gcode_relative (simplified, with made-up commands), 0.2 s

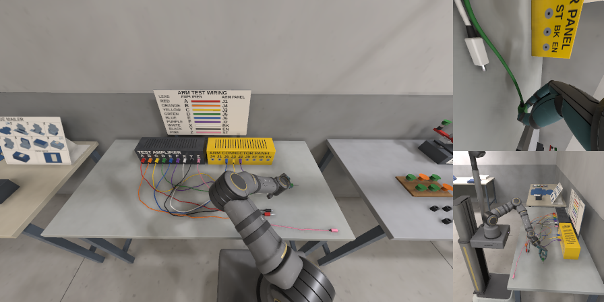R 504 -164 47, 0 -70 -71, 100 0 0, 3, tips 13 29 104, 13 50 105, 5 37 53. Base. Camera 22 161 760, 71 2 -70, 3 -100 0

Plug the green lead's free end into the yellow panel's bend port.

G91 G1 X8.5 Y19.3 Z5.1 A0.0 B-0.1 C7.8 S0.0
